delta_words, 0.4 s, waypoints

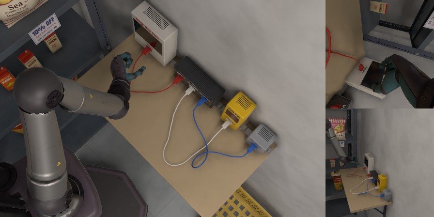R -103 1127 551, 62 47 62, -71 0 71, 37, tips 15 11 124, 15 83 125, 7 43 74, -10 41 66, -22 39 60. Camera 1275, 0 95 32, 100 0 0

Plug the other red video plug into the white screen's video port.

R left 1 up 2 near 4 tipaway 0 open 1t500500500i500500500m500500499l500500500
